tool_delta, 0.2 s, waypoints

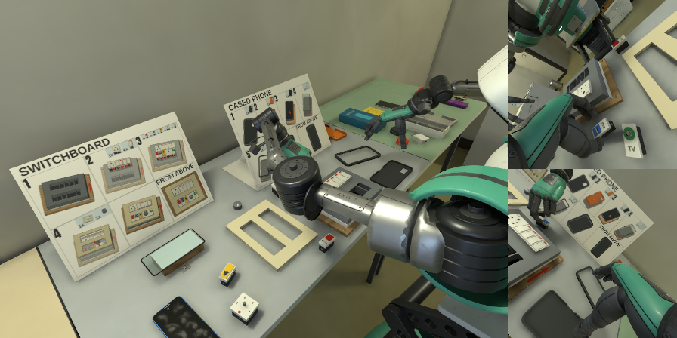R 431 509 871, 0 100 0, -83 0 56, 96, tips 15 -12 123, 21 106 124, 4 106 125, -13 107 122, -28 104 102. L 130 583 767, 11 98 17, -84 0 54, 39, tips 15 -20 124, 24 -74 125, 6 -74 125, -10 -40 66, -22 -39 60. Camera 633, -1 58 82, 100 2 0

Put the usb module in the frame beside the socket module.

R500500500t500500500i500500500m500500500r500500500l500500500 L503500514500500500493t500497500i500505500m500505500r500500500l500500500
